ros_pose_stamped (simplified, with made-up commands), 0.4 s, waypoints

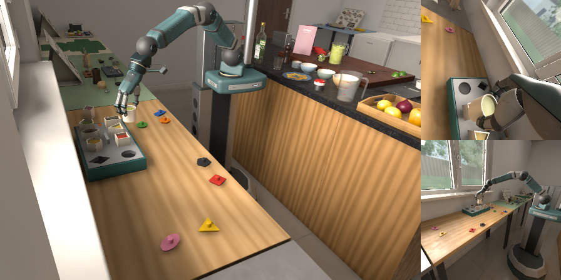R 409 -628 186, -10 -7 -99, 61 -79 -1, 45, tips 15 16 124, 24 76 125, 6 76 125. Base. Camera 1457 -833 643, -78 41 -48, 44 90 5
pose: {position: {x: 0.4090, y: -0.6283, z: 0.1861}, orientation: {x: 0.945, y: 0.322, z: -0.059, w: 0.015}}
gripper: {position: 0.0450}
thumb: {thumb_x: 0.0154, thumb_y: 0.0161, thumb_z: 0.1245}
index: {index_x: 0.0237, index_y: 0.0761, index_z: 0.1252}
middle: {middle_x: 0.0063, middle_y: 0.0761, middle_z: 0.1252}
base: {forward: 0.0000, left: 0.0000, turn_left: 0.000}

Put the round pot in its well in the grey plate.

pose: {position: {x: 0.4908, y: -0.6568, z: 0.1297}, orientation: {x: 0.934, y: 0.352, z: -0.054, w: 0.020}}
gripper: {position: 0.0308}
thumb: {thumb_x: 0.0164, thumb_y: 0.0322, thumb_z: 0.1221}
index: {index_x: 0.0227, index_y: 0.0678, index_z: 0.1241}
middle: {middle_x: 0.0063, middle_y: 0.0688, middle_z: 0.1238}
